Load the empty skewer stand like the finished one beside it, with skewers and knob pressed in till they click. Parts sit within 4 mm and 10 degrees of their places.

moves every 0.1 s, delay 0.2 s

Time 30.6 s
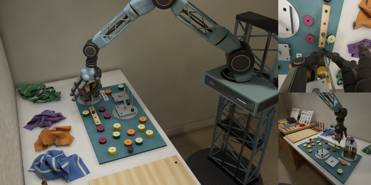C533 R435740615488599494412487455000t500488676i530603673m500511678r470597675e536604620

R542497487500518500500
R545509486500518500500i500498501r500498500
R545516486500517499500
R544517487501517499500
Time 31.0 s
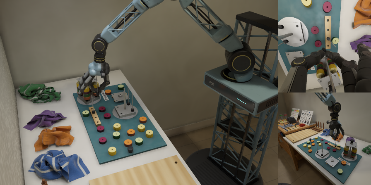C533 R451737611487599497404487477000t500488676i530602674m500511678r470595676e546593613

R545517487501517499500
R544517486500518499500
R539521488500517500500
R531524491500514500500
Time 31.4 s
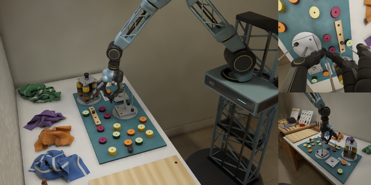C533 R469745606487599500401487502000t500488676i530601674m500511678r470594676e552587604

R519523495500510499500
R508518498500506499500
R502510500
R501503499500501500500
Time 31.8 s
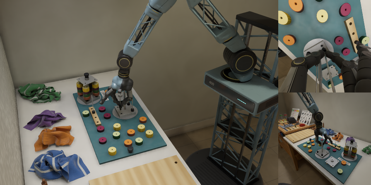C533 R478754603487599502402487518000t500488676i530601674m500511678r470594676e551589598

hold
hold
R500503500
R501506500
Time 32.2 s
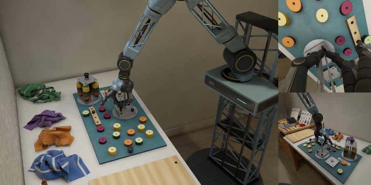C533 R478754603487599502403487519000t500488676i530601674m500511678r470594676e550589598

R501508500
R501507500
R500507500
R500508500
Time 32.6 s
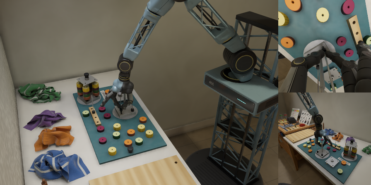C533 R479757603488599502403487519000t500488676i530601674m500511678r470594676e549591598

R500510500
R501510500
R500506500
R500502500
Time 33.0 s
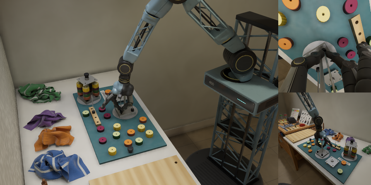C533 R479761603488599502403487519000t500488676i530601674m500511678r470594676e546593598

hold
hold
R500504500
R500508500
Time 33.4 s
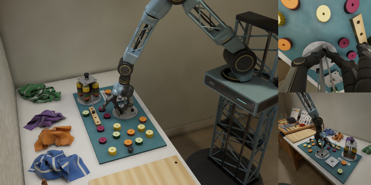C533 R479762603488599502403487519000t500488676i530601674m500511678r470594676e546594598

R500511500
R500513500
R500516501
R499519500
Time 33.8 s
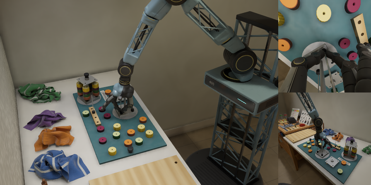C533 R479763603487599502403487519000t500489675i530601674m500511678r470594676e544595598

R499519500
R499518500
R499512500
R499505500
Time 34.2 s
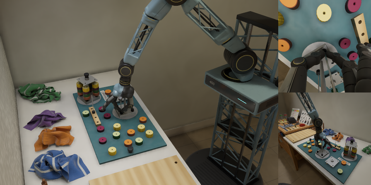C533 R479764603487599502403487519000t500489674i530601674m500512677r470594676e544595598

R499499500
R499495500
R500495500
hold
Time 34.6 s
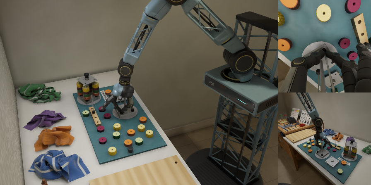C533 R479763603488599502403487519000t500488676i530601674m500511678r470594676e545594598

hold
hold
R500493500t500503499i500499500m500496498
R500485500t500500499i500501500m500501500
R500471500500502500500t500499500i500501500
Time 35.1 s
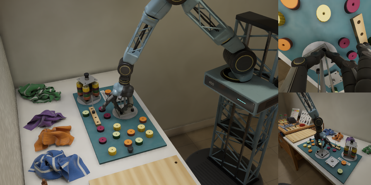C533 R479762603488599502403487519000t500488676i530600674m500511678r470594676e546594598

R500460500500504500500m500501500
R500450499500506500500t500499500i500499500m500501500
R499446500500507499500t500499500i500501499r500502499e534474497
R493445500500507499500t500495500i500503498m500505500r500504498e531478498
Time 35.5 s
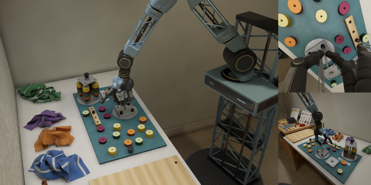C533 R479746603487599503404487524003t500486676i530601674m500513679r470594676e556585596

R485450501501507499500t500492500i500513492m500508500r500516491e523485497
R468465502501507500500t500492500i500514491r500520489e502499496
R454483503500506500500i500513491r500517490e481513496
R444498504500506499500i500510492r500515490e466525495
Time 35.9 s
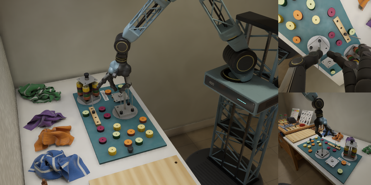C533 R472725603488599504407487533016t500480676i530611668m500519679r470608669e565579596

R443506504500507499500i500509493r500510492
R445512503500507500500i500507494r500507494
R449520503500507501500
R462535503500507501500r500505496
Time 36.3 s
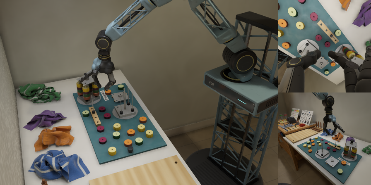C533 R449726605490599505410489542020t500477676i530622659m500521679r470621660e550591594

R477547502500507502500i500501499r500505496
R491553501500506502500i500501499
R498550500501505502500
R501540500500504501500
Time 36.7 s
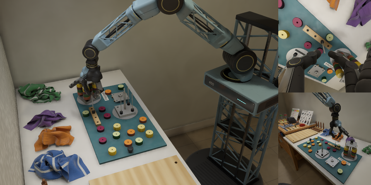C533 R438744605490599506415488551020t500477676i530624657m500521679r470624658e536605592

R501527500500502501500
R501513501500501501500
hold
hold
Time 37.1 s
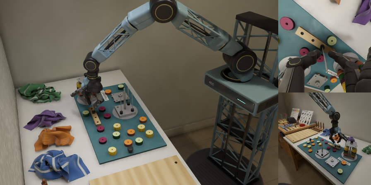C533 R438756606490599507417488554020t500477676i530625657m500521679r470624657e531612590

hold
R500509499
R501517498t500503500m500497500
R501519499t500503499m500496498
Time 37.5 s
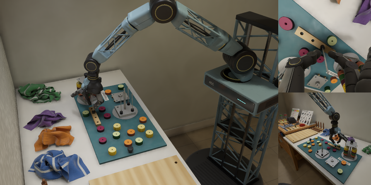C533 R438757605489599507417487554020t500477676i530625657m500521679r470625657e531612590

R500514500t500505498i500495504m500491497r500497502
R500507500t500501500i500500499m500499500r500500499
Rt500503499i500499501m500497499r500499501
Rt500505499i500495504m500494498r500495504
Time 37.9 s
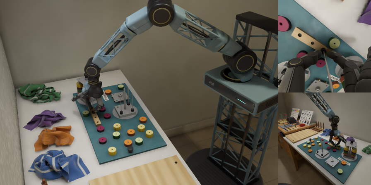C533 R438763605489599507417487554011t500481675i530622659m500515677r470622659e529616590

Rt500501501i500502499m500500501r500501499
Rt500503501m500499502r500502498
Rt500503501m500499502
Rt500504500m500496500
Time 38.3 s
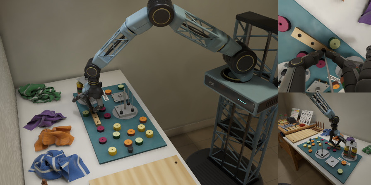C533 R438764605489599507417487554008t500483676i530624658m500514678r470622658e529616590

Rt500505500m500495500
Rt500505500m500495500
Rt500501500m500497499
Rt500503498i500497502m500493496r500496504
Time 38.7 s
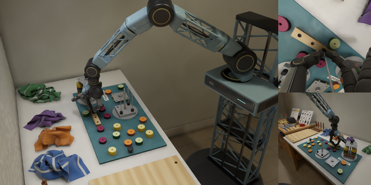C533 R438763605489599507417487554001t500487676i530625657m500511679r470624657e529616590

Rt500504497i500492507m500491495r500493506
Rt500505497r500493506
Rt500507498i500492506m500491497r500492506
Ri500492506r500492506
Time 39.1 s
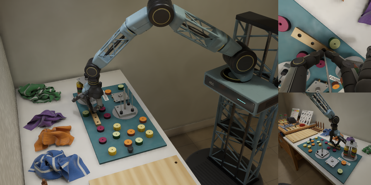C533 R438764605489599507417487554000t500486675i530619662m500509677r470619662e529616590

Ri500492506r500492506
R500498500t500506498i500492505r500492505
R500490500i500493505r500492505
R500479500i500496502r500492505
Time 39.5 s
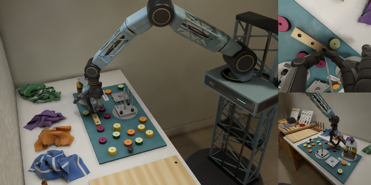C533 R438763605489599507417487554000t500487676i530610669m500510678r470610669e529616590

R500463500i500496502r500492505
R500452500i500499501
R503449501500503499500i500496502
R506454502500506499500
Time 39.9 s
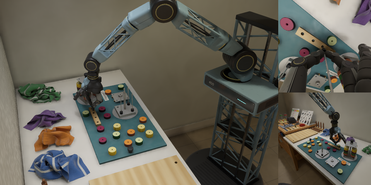C533 R438750605489599507417487554000t500487676i530605672m500510678r470600674e534608590

R511468504500511500500i500502499
R516483506500516500500
R520497507500518499500
R521505508500519499500
